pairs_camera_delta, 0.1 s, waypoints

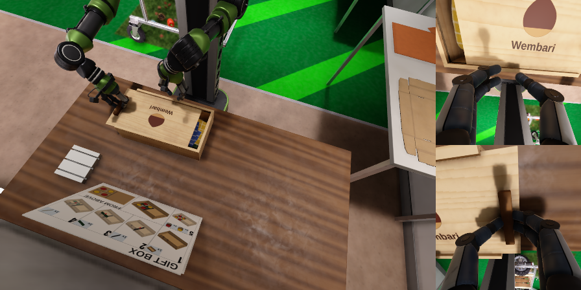R -415 -173 833, -1 43 91, -96 -26 12, 11, tips 0 -15 144, 12 13 145, -12 13 146. L -174 -206 795, -7 41 91, -95 -29 6, 23, tips 0 21 145, 12 -20 147, -12 -20 147. Base. Camera 813, 7 -41 -91

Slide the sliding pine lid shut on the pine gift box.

R: position x=+17 y=+5 z=-1 rotation rx=-0.5 ry=-0.1 rz=+0.1 grip=-10 thumb thumb_x=+0 thumb_y=+32 thumb_z=-20 index index_x=+0 index_y=-23 index_z=-11 middle middle_x=+0 middle_y=-23 middle_z=-10 | L: position x=+0 y=+0 z=-1 grip=-1 thumb thumb_x=+0 thumb_y=+0 thumb_z=+0 index index_x=+0 index_y=+0 index_z=+0 middle middle_x=+0 middle_y=+0 middle_z=+0 | base forward=+0 left=+0 turn_left=+0.0
